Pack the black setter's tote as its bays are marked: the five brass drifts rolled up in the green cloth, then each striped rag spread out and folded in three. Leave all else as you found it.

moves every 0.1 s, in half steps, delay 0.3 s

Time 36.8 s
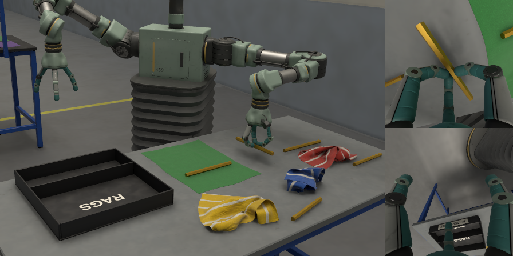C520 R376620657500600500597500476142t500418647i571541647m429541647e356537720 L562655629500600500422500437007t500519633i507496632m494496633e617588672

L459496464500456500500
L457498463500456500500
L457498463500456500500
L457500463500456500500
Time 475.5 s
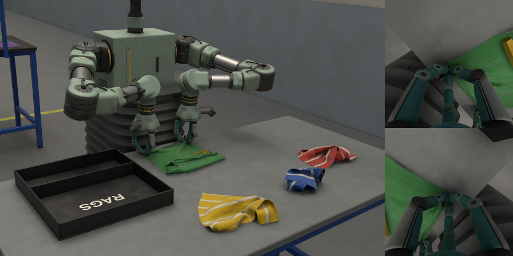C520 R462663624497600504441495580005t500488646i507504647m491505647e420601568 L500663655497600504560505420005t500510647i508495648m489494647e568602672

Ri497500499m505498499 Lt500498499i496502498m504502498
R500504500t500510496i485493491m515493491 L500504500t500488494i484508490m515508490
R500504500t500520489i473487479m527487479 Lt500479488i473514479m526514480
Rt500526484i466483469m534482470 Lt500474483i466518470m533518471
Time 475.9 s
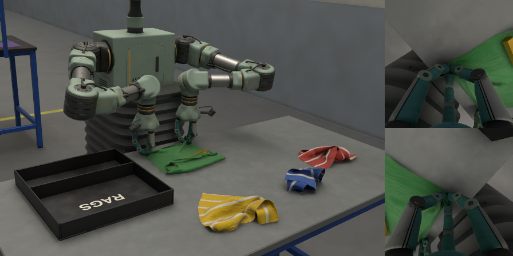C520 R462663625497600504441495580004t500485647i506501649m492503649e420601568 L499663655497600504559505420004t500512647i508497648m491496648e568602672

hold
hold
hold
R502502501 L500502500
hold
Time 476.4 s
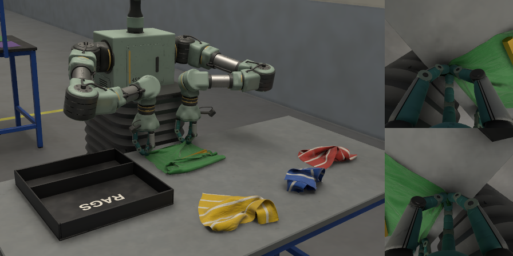C520 R462663624497600504441495580001t500488646i506501648m493503648e420601568 L499663655497600504559505420001t500510646i507497647m491496647e568602672

R502504501 L498504499
hold
R502504501
hold
L499502497
hold
R504502501 L499504497
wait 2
R502504501m533482471
hold
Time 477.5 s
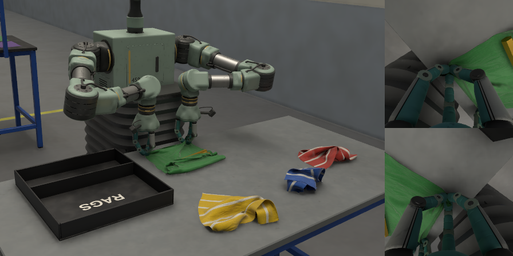C520 R462663624497600504441494580001t500488646i506501647m493503648e420601568 L499663655497600504559505420001t500510646i507497647m491496647e568602672

L500502500
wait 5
R500498500 L501498498
R503492499 L502492497
R504482498 L503482495498500499500
R504470498498502499500 L503470495
R504464498 L503464495
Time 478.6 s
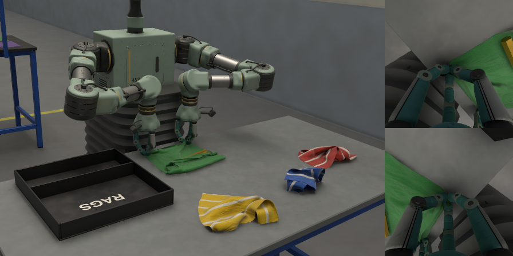C520 R463663624497600504441495580001t500488646i506501647m493503648e421601568 L500663654497600504559505420001t500510646i507497647m491496647e568602672

R503462499 L503462495
R504468498498500499500 L503468495498500499500
R503474499498500499500 L503476495
R501484498 L502484497
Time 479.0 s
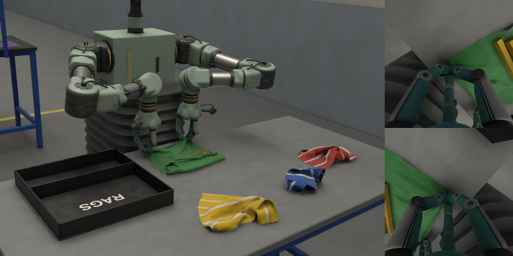C520 R463660624497600504441495581001t500488646i506501647m492503648e421599568 L500660653497600503559504420001t500510646i507497647m491496647e568599671

hold
hold
L499498502
hold
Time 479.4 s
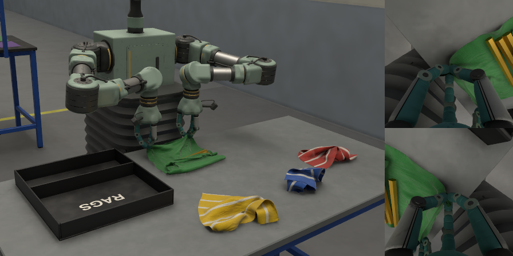C520 R464655623498600503441496581001t500488646i506501647m492503648e421595567 L501655652498600503559504420001t500510646i507497647m491496647e569595671

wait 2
R504492498498500499500 L501494498
R507486493 L504488493498502499500
R515474484495500497500 L514478483495502497500
R522464474495500497500 L519468474493500496500
R527456465493498496500 L523462468493500496500
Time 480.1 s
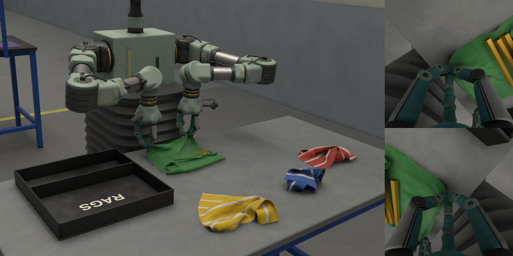C520 R464655622498600503441496581001t500488646i506501647m492503648e421595567 L501655652498600503559504420001t500510646i507497647m491496647e569595671

R531452460492500495500 L527458463493500496500
R533454457490500493500 L530460457493500493500
R534458455490500493500 L531464456491500492500
R536462452489500491500 L533468452489500491500
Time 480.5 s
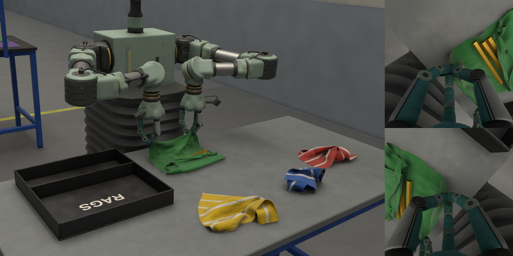C520 R468650618500600500441500581001t500488646i506501647m492503648e421591567 L504650647500600500559500419001t500510646i507497647m491496647e569591672

R538466449489500491500 L535472449488500492500
R540472450489500491500 L537478447488500492500
R540480450488500492500 L538484449488500492500
R537490450487500491500 L538490449487500491500
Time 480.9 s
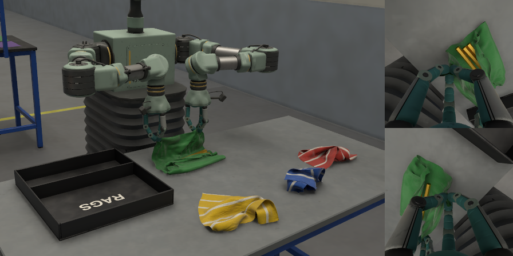C520 R475643609505600494441508581001t500489645i506501647m492503648e420583567 L511644638505600494559492419001t500510646i507497647m491496647e570583673

R536496452487500491500 L537496450487500491500
R535504454487500491500 L534504451488500490500
R534510455489500491500 L532508454489500491500
R532514459488500492500 L531510456489500491500
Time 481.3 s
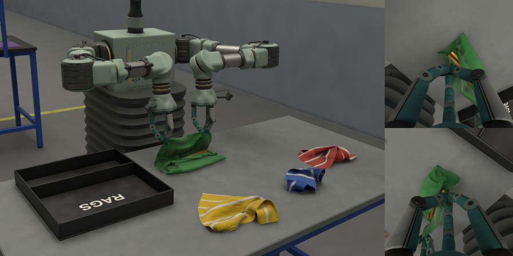C520 R481640601508599488442514580001t500489645i506501647m492503648e419580567 L516642630508599488558486420001t500510646i507497647m491496647e571581674

R530516462489500491500 L530512457488500492500
R528516464488500492500 L528514461490500493500
R526518467490500493500 L526516464490500493500
R524520470490500493500 L523516468490500493500
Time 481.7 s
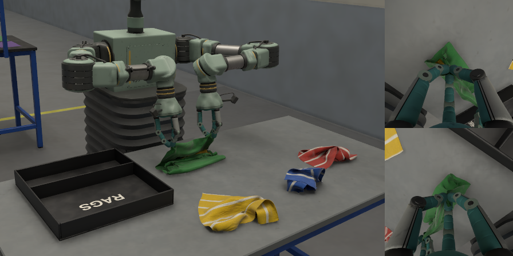C520 R487643593513597481443523579001t500489645i506501647m492503648e420581567 L523644621514597482557477421001t500510646i507497647m491496647e571581674

R522520474493498493500 L520518470490500493500
R520522477493500493500 L519518471490500493500
R516524479492500495500 L516520475492500495500
R515524481492500495500 L514520478492500495500
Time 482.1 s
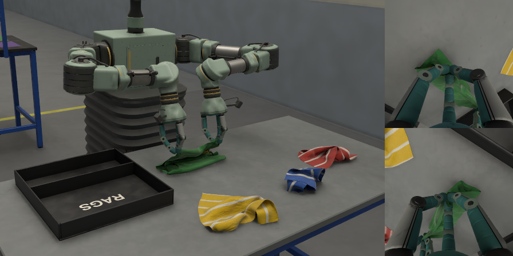C520 R492646587517596476443529577001t500489645i506501647m492503648e421583567 L527647615517596476557471423001t500510646i507497647m491496647e570583674

R516522482492500495500 L514518478493500496500
R515520484494500494500 L513518480494500494500
R513520484493500496500 L513516480494500494500
R509516487495500497500 L510514485
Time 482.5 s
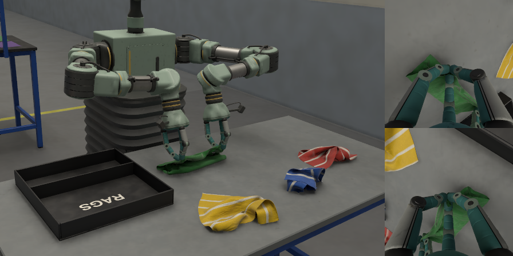C520 R495650583520594472444534576001t500489645i506501647m493503648e421586567 L530651611520594472556466424001t500510646i507497647m491496647e570585673

R507510490 L507508490
L503504495
L501500498498500499500
hold
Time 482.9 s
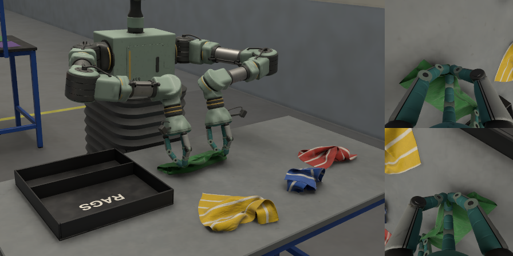C520 R496653581522593470445537575001t500489645i506501647m493503648e422588567 L532653608522593470555463425001t500510646i507497647m491496647e570587672

hold
hold
R502500501 L500500500
R503502499 L503502495
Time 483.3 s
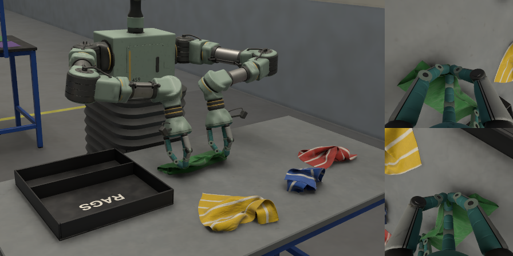C520 R497654580522593470445537575001t500489645i506501647m493503648e422588567 L532654608522593470555462425001t500510646i507497647m491496647e570587672

R504506498 L507506490
R503510495 L510510485
R503512495 L511512483499500502500
R506514494 L512512482
R506514494 L512512482
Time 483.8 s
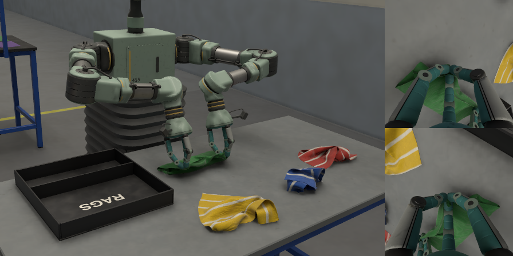C520 R497655580522593470445537575001t500489645i506501647m493503648e422589567 L533655606522593470555462425001t500510646i507497647m491496647e570588672

R506516494 L511514483
R505516496 L510516485
R505518496 L509518487
R505516496 L508516488
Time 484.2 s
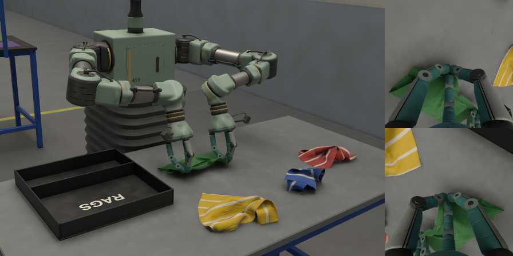C520 R498657579522593470445537575001t500489645i506501647m493503648e423591567 L535657603522593470555463425001t500510646i507497647m491496647e569590672

R504512498 L505512492
R503506499499500497500
hold
hold
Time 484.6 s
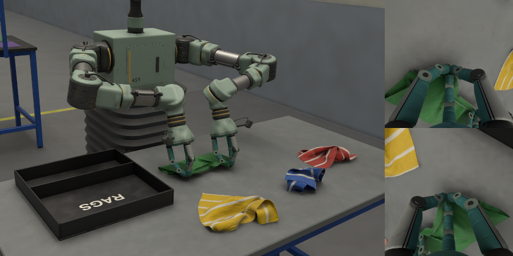C520 R499660578522593470445537575001t500489645i506501647m493503648e423593567 L536660601522593470555463425001t500510646i507497647m491496647e569592671

R499498502500500500500
hold
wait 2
R500496500t500523486i467483471 L500498500i467518471m532517472
R501494498t500518489i474487478m527486478 L501496498t500481488i474514478m526514479
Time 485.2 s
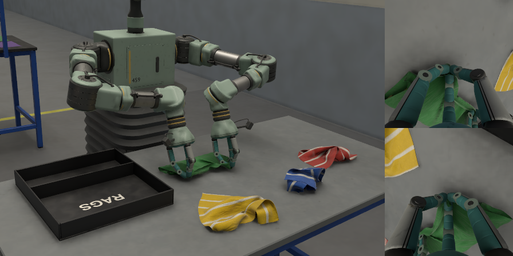C520 R500661578523593470445538575001t500489645i506501647m493503648e423594568 L537661600522593470555463425001t500510646i507497647m491496647e569593671

R502494497t500504497i493499492m508497492 L503496495t500496496i493503492m508504492
R503494495t500499501i504505498m498502498 L503494495t500502500i502497499m500499499
R504494493t500489502i514510499m488507499 L504494493t500512501i512492500m490493500
R507494493t500487502i515510500m486507500 L505494492t500515502i514490501m488492501
R507496493t500490501i512507501m489506501 L507494490t500511501m489493500
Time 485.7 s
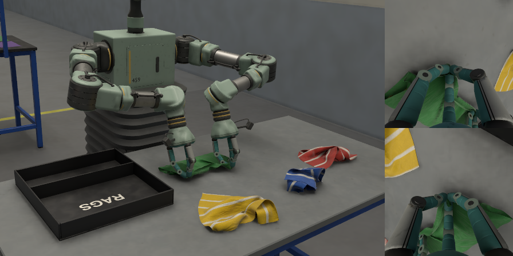C520 R500661577522593470445538575001t500489645i506502647m493504647e423594567 L537661600522593470555463425002t500510646i507497647m491496647e569593671

R508496491t500497500i504502501m496502501 L507496490t500503500i505497500m496497500
R507496490t500501500i500500501 L508496491i501500500
R507494490m501499500 L508496491t500498500i499501500m501501500
R507492490 L508492491t500497499i497502499m503502499
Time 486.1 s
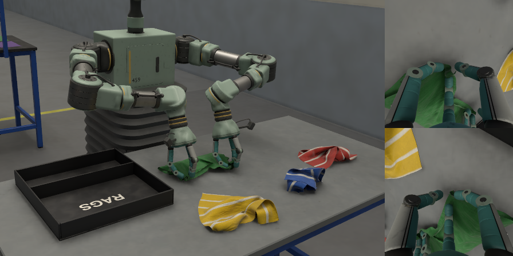C520 R501660576522593470445538575028t500477647i519511646m481511646e424593568 L538660598522593470555463425028t500523647i519489646m481489646e568593670

R508488491 L505488492t500493498i492505497m507505497
R507482493 L504482493t500492497i490506496m509506496
R505478496 L503478495t500502501i501499501m498499501
R501482498
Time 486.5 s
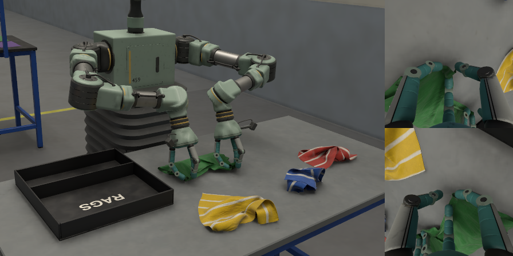C520 R502660574522593470445538575028t500478647i519511647m481511647e424593568 L540660596522593470555463425028t500521647i519489646m481489646e568593670

L500488500
hold
hold
Li501500500
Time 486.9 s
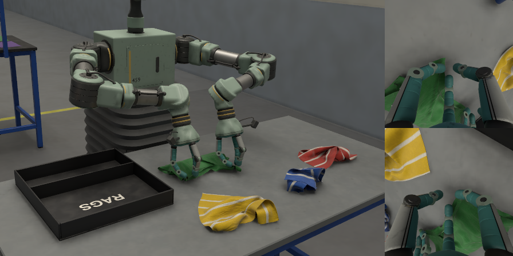C520 R503657573523593470445538575028t500478647i519511647m481511647e425591568 L540657595522593470555463425024t500520647i517490646m483490646e568591670

hold
R499494502500502500500t500499500m500501500 L499494504500498500500t500501500i501499500
R496490502503506499500 L501490506501494503500
R493482503507514500500t500497500i502501500m498502500 L502484508500486507500t500503500i503498500m497498500
R486474503511524498500m498501500 L501474513502474511500
R483466504516534498500t500496500i504502500m496502500 L501466517502466516500t500505500i504498500m496497500
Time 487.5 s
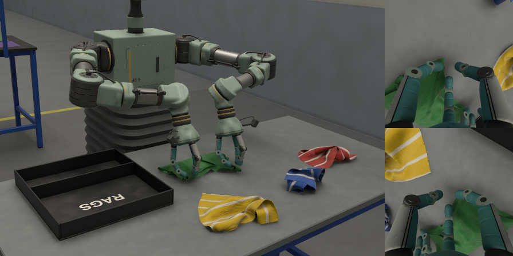C520 R503657572522593470446538575028t500478647i519511647m481511647e424591568 L540657595522593470555463426027t500522647i519489646m481489646e568591670

R480462506518540498500i503502500 L501462520502460518500
R478464507518542498500t500495500i504503500m496502500 L502464523502458518500t500505500i505498500m496498500
R477468509517544496500t500497500i503502500 L500468526504456517500
R476476511516544498500t500495500i505503500m495502500 L499474528503456514500t500505500i505497500m495497500
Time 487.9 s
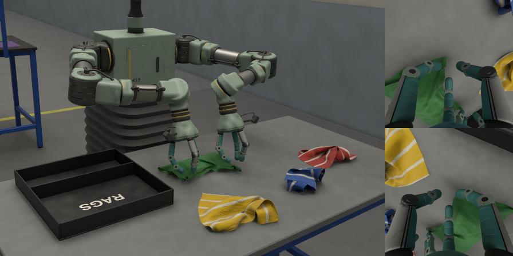C520 R501653573519594473457533584035t500474647i522512647m478513647e424590567 L541653597520594473568467434035t500526647i522487646m478487646e568589670

R478482512513544499500 L496482531504456512500
R477488514512544500500t500495500i504502500m495503500 L494488532502456511500t500505500i505497500m495497500
R476490515510544499500m497502500 L492492535503456509500
R476492515512544500500t500496500i504502500m496503500 L493494536503456509500t500505500i505497500m495497500
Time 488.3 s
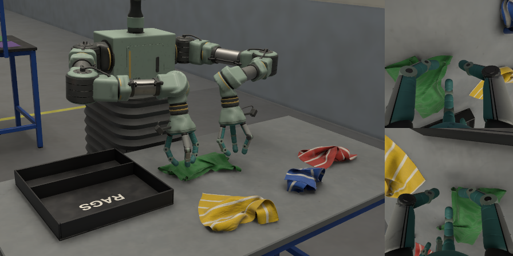C520 R497648574514597478483524595046t500469647i527516647m473515647e422589567 L541648602516597480586476455047t500532647i527484647m473484646e570588672

R475494517512544500500 L493494536503456509500
R475494517512544500500t500496500i504503500m496502500 L493494536503458509500t500506500i505497500m495497500
R475496517510544499500i503502500 L493494536503456509500
R475496517510542499500t500495500i504502500m496502500 L493494536505456510500t500506500i505497500m495497500
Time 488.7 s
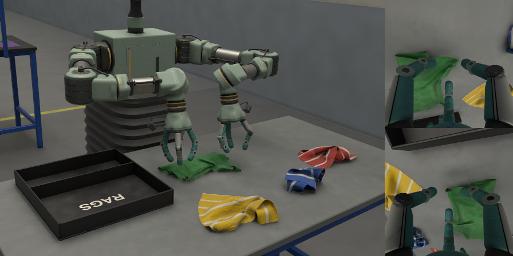C520 R494647576510598481504519598054t500465647i530517647m469518647e421589567 L540648607515598485595481474057t500536647i532482647m469482646e570588673

R476494515510542499500 L493494536504456512500
R476494515512544500500t500495500i505502500m496503500 L493494536505456510500t500505500i505497500m495497500
R476494515512544500500 L493494536503456509500
R475494517511544502500t500495500i505503500m495503500 L493494536503458509500t500505500i505497500m495497500
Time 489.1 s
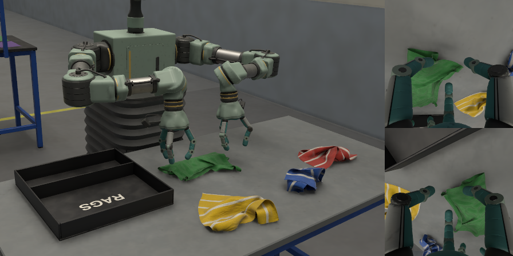C520 R490647579506599485528513595063t500460647i534520647m466520647e420591567 L539647612513599490599487498068t500542647i536479647m464479646e571590675

R475494517511544502500 L493494536503458509500
R475494517512544500500t500495500i504503500m496502500 L493494536503456509500t500506500i505497500m495497500
R475494517512544500500t500497500 L493494536503456509500
R476496515510542499500t500496500i504502500m496502500 L493494536503456509500t500506500i505497500m495497500
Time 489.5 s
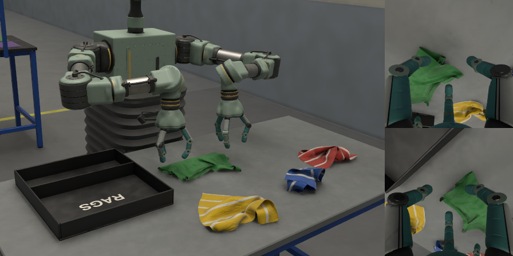C520 R486647581502599490550507586073t500455647i539522647m462522647e418593566 L538647618509599495597493522079t500547647i541476647m459476646e573592678

R476494515509542501500 L494496534503458509500
R480494513509536501500t500497500i503502500m497502500 L494496532503464509500i503498500m497498500
R483496511507528500500 L496496524503472507500m498499500
R488496507504518501500i501501500 L496496517501482506500
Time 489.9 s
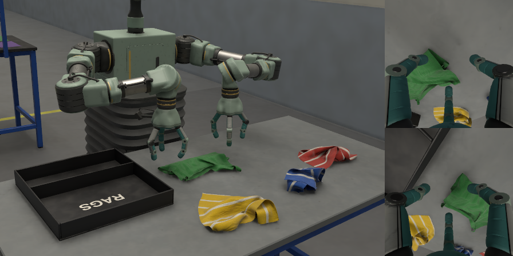C520 R482646584500600497572502569083t500450647i543525647m457525647e415596566 L537646624504600499588497548092t500554647i547473647m454473647e575595682

hold
hold
hold
hold
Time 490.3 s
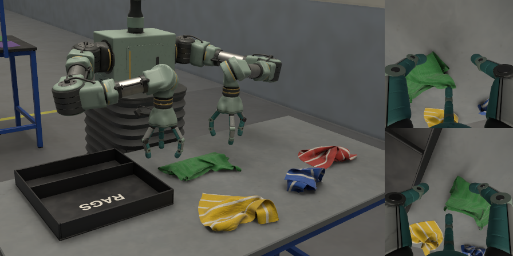C520 R480646585500600500580500560087t500449647i544526647m456526647e413597566 L536646627500600500581500559095t500555647i548472647m452472647e575596684

hold
R498500503 L501500503t500501500i501500500
R496504502500504500500 L502504504
R495508504500508500500t500502500i498499500m502499500 L504508505t500502500i502499500m498499500
R493508503501510498500t500506499i493496499m507496499 L504510505
R492508505501508498500t500501500i498499500m502499500 L504512505
R493508503498508499500i501500500m499501500 L504512505
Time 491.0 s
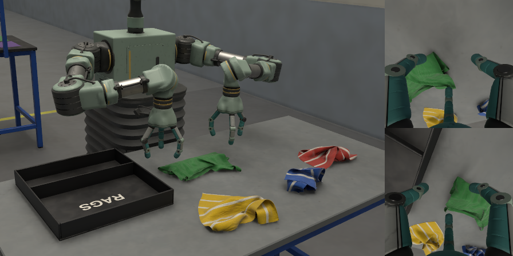C520 R479646585499600500581500558087t500449647i544526647m456526647e413598566 L536646628500600500581500559096t500556647i548472647m452472647e576597685

R495508504498508499500i503502500 L504512505
R495510504500510500500 L504510505
R494510506500510500500t500501500m499500500 L504510505t500502500i501499500m499499500
R492510505500510500500 L504512505
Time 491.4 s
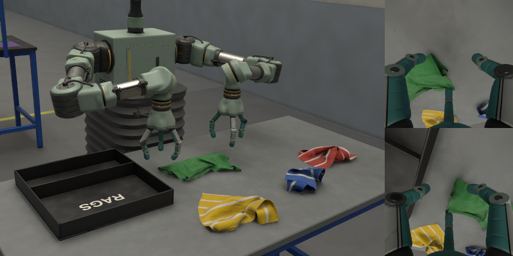C520 R478648586500600500584500554082t500450647i542524647m458524647e412600566 L537649628500600500581500559098t500557647i550471647m450471647e576599686

R493510503500508500500 L504512505
R493510503500508500500i500499500 L504512505
R495510504500508500500 L504512505
R495510504500508500500 L502512504
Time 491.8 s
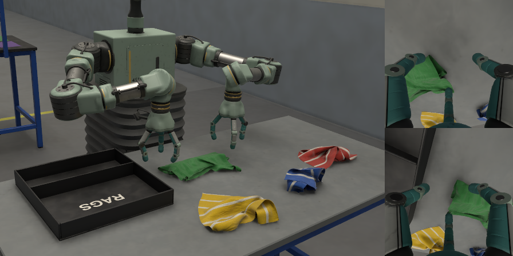C520 R477650586500600500587500549083t500451647i543525646m457525647e411602567 L538651629500600500581500559101t500559647i550471647m450471647e576600687

R495510504500506500500i499500500 L502512504
R496512502 L502512504
R496512502 L501512503
R497514501 L501512503
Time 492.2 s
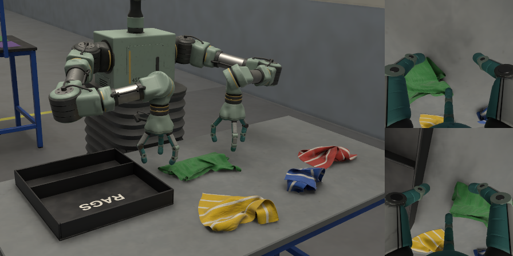C520 R477652586500600500589500546083t500451647i544525646m457525647e410603567 L539653629500600500581500559101t500559647i550471647m450471647e576601688

R499514502 L499510502
R499514502 L499510502
R499512502 L499510502
R499512502 L498512503
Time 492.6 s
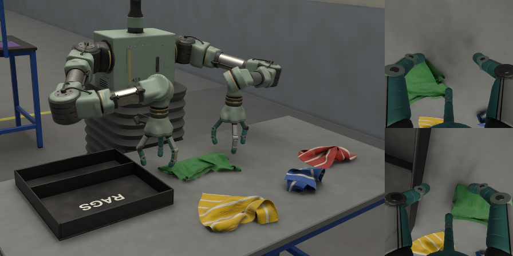C520 R476654586500600500589500545083t500451647i543525646m457525647e410605567 L539655629500600500581500559101t500559647i550471647m450471647e576603689

R499512502 L499512502
R499512502 L499512502
R499512502 L499510502
R499512502 L499510502
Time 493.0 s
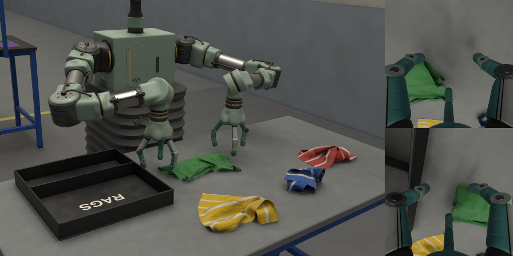C520 R477657586500600500589500545083t500451647i543525646m457525647e409607567 L539658629500600500581500559101t500559647i550471647m450471647e576604689

R499514502 L499510502
R499514502 L499512502
R499514502 L499512502
R499512502 L499510502
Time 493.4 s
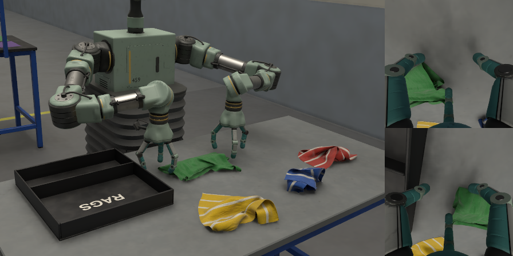C520 R477659586500600500589500545083t500451647i543525646m457525647e409608568 L539659629500600500581500559101t500559647i550471647m450471647e576605689

R499512502 L499510502
R499508502 L499508502
R499506502
L499502502
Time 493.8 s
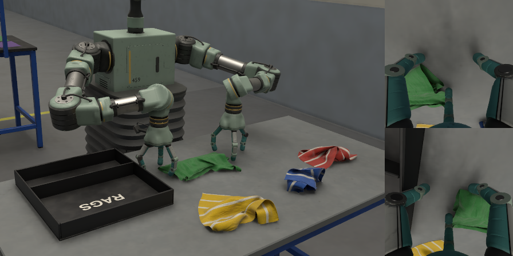C520 R477662586500600500589500545083t500451647i543525646m457525647e409609568 L539662629500600500581500559101t500559647i550471647m450471647e576607689

hold
Rt500499500
hold
hold
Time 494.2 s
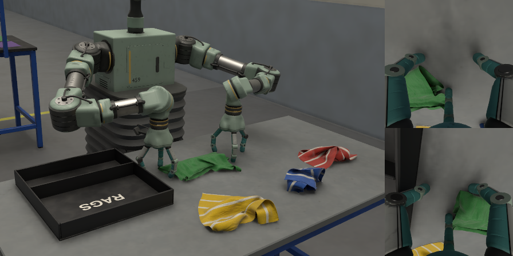C520 R477663586500600500589500545083t500451647i543525646m457525647e409610568 L539663629500600500581500559101t500559647i550471647m450471647e576607690

Lm499500500
R496500502 L498500503
R498502503
Rt500499499 L496500502
R502500504t500498499i501500500 L494500498t500499500m500501500
R504498505501498498500m499501500 L491500496i500501500
R506500506500496500500t500497500i502501500 L487500494t500498500i498502500m503501500
R510500507500494500500i502502500m498502500 L484500495t500499500i499500500m501500500
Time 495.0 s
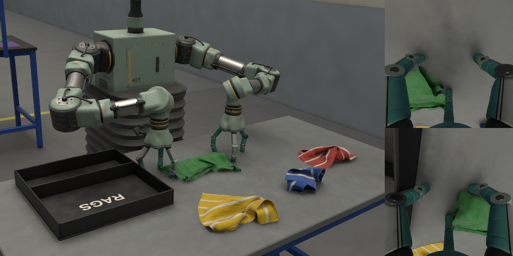C520 R477663587500600500589500545083t500451647i543525646m457525647e409610568 L539663630500600500581500559101t500559647i550471647m449470646e576608690

R512500508500494500500i503502500m498502500 L483500494m501499500
R513500509500492500500i503502500m497503500 L482500491
R513500509500492500500t500499500i504503500m497503500 L482500491
R513500509500492500500m497503500 L483500489
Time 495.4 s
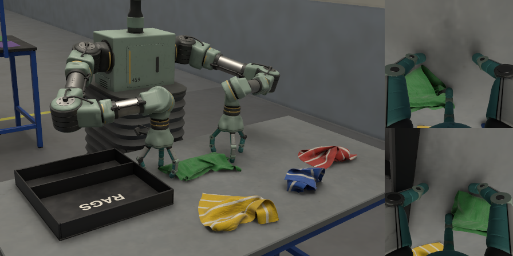C520 R478663587500600500589500546086t500448646i544525646m456525647e410611568 L538663629500600500581500559098t500558647i550472646m450472646e575608688

R513500509500492500500t500498500i504503500m496503500 L483500489i501498500m501499501
R513498509500492500500 L483500489
R513500509500492500500t500498500i503503500m497503500 L480500490
R513500509500492500500i502502500 L480500490
